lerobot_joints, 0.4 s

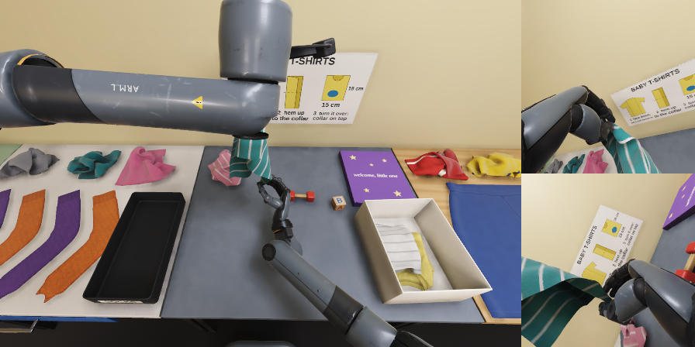R joints 6 11 -44 80 61 42 52, 584 -10 176, 61 72 33, 76 -64 1, 18, tips 18 32 122, 25 65 124, 6 68 124, -14 67 121. L joints 92 53 -72 127 42 -100 109, 561 16 527, 44 -3 -90, -86 -30 -41, 0, tips 17 -46 120, 24 -57 124, 6 -58 124, -13 -52 121. Torso joints 766. Base. Head 0 49. Camera 128 0 738, 66 0 -75, 0 -100 0
{"right_j1.pos": 6.3, "right_j2.pos": 11.0, "right_j3.pos": -43.7, "right_j4.pos": 80.3, "right_j5.pos": 60.8, "right_j6.pos": 41.8, "right_j7.pos": 52.4, "right_grip.pos": 19, "right_thumb_x.pos": 17.6, "right_thumb_y.pos": 31.9, "right_thumb_z.pos": 122.2, "right_index_x.pos": 25.2, "right_index_y.pos": 65.3, "right_index_z.pos": 123.7, "right_middle_x.pos": 5.6, "right_middle_y.pos": 68.3, "right_middle_z.pos": 124.2, "right_ring_x.pos": -14.4, "right_ring_y.pos": 67.2, "right_ring_z.pos": 121.4, "left_j1.pos": 92.5, "left_j2.pos": 53.4, "left_j3.pos": -71.8, "left_j4.pos": 127.1, "left_j5.pos": 41.9, "left_j6.pos": -100.3, "left_j7.pos": 108.9, "left_grip.pos": 0, "left_thumb_x.pos": 16.5, "left_thumb_y.pos": -46.1, "left_thumb_z.pos": 120.4, "left_index_x.pos": 24.4, "left_index_y.pos": -56.8, "left_index_z.pos": 124.3, "left_middle_x.pos": 5.6, "left_middle_y.pos": -57.8, "left_middle_z.pos": 123.9, "left_ring_x.pos": -13.0, "left_ring_y.pos": -51.8, "left_ring_z.pos": 121.1, "t1.pos": 765.8, "forward.pos": 0.0, "left.pos": 0.0, "turn_left.pos": 0.0, "pan.pos": 0.1, "tilt.pos": 48.7}

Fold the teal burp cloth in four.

{"right_j1.pos": 6.3, "right_j2.pos": 11.0, "right_j3.pos": -43.7, "right_j4.pos": 80.3, "right_j5.pos": 60.8, "right_j6.pos": 41.8, "right_j7.pos": 52.4, "right_grip.pos": 11, "right_thumb_x.pos": 17.1, "right_thumb_y.pos": 33.7, "right_thumb_z.pos": 123.4, "right_index_x.pos": 24.2, "right_index_y.pos": 59.1, "right_index_z.pos": 124.9, "right_middle_x.pos": 5.6, "right_middle_y.pos": 60.1, "right_middle_z.pos": 124.8, "right_ring_x.pos": -13.1, "right_ring_y.pos": 57.8, "right_ring_z.pos": 121.4, "left_j1.pos": 92.5, "left_j2.pos": 53.4, "left_j3.pos": -71.8, "left_j4.pos": 127.1, "left_j5.pos": 41.9, "left_j6.pos": -100.4, "left_j7.pos": 109.0, "left_grip.pos": 0, "left_thumb_x.pos": 20.9, "left_thumb_y.pos": -68.7, "left_thumb_z.pos": 108.4, "left_index_x.pos": 22.5, "left_index_y.pos": -39.0, "left_index_z.pos": 116.4, "left_middle_x.pos": 5.6, "left_middle_y.pos": -49.0, "left_middle_z.pos": 119.7, "left_ring_x.pos": -13.1, "left_ring_y.pos": -51.8, "left_ring_z.pos": 121.1, "t1.pos": 765.8, "forward.pos": -0.1, "left.pos": 0.0, "turn_left.pos": 0.0, "pan.pos": 0.0, "tilt.pos": 48.7}
